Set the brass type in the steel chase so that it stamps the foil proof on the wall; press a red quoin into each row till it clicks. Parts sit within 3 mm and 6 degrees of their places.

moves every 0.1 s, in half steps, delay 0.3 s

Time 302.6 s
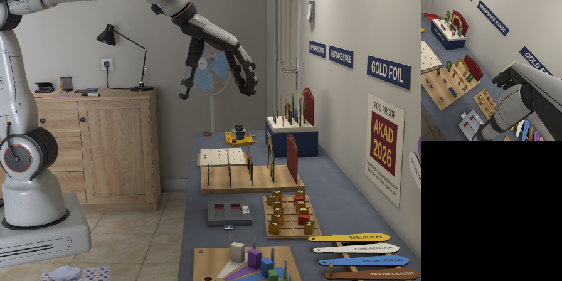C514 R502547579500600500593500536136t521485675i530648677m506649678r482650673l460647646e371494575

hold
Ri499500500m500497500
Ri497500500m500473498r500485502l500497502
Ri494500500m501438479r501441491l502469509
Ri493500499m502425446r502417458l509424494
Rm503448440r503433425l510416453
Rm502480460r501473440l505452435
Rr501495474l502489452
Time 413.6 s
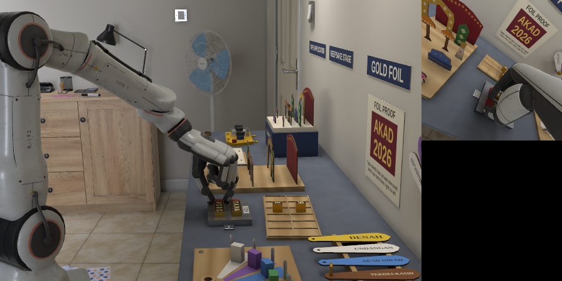C514 R502615570504600501600496495006t521549676i523587678m509564589r486561579l469560572e414509487

Rt500498500i500502500
hold
R500498500
R500494500t500496500i500504500
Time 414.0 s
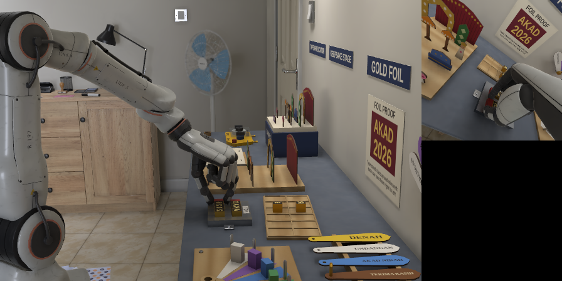C514 R502615570504600501600496495008t521547676i523589678m509564589r486561579l469560572e414509487

R500484500t500487500i499511500m500501504r500499502l500499502
R500474497i499514500m500498509r500497509l501497508
R496470495500498503500t500492501i499513501m500495509r500498507l501498505
R490472495500496506500m500498510l501498507
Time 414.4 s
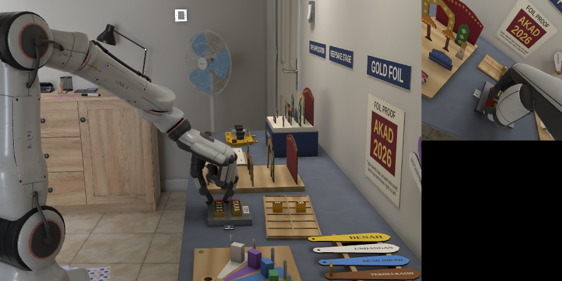C514 R501615570504600501600496495011t521545676i523590678m509564589r486561579l469560572e414509487

R482482497499496508500i499497500m500500507r500498505l501499506
R473494496498494510500m500501505
R473504496498494510500i500495500r500499504
R478506495499494508500r500500503l500500501
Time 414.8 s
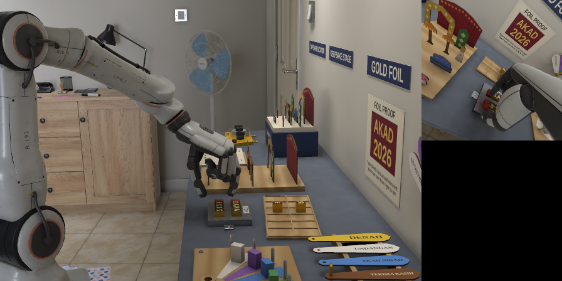C514 R500609570502600501600498496029t521533677i522605678m509561600r486558587l469557579e412509484

R489504496500496506500r500501502
hold
hold
R499504498
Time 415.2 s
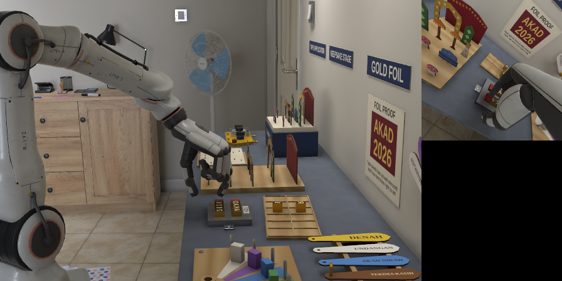C514 R495610569496600499600504500027t521533677i521601678m509561605r486556592l470556584e411509482

R497508500
R497508500
R499508498
R502508496
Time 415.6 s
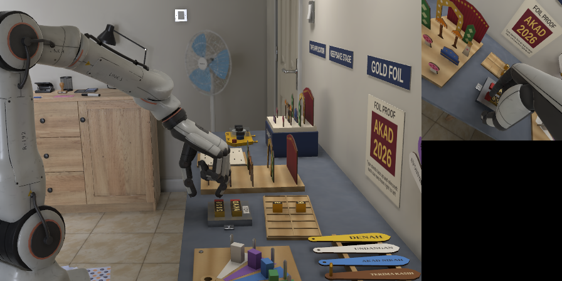C514 R494610569495600499600506501027t521533677i521600678m509561605r486557593l469556584e411509483

R500508494
R499514493
R498518491500502503500
R497524490
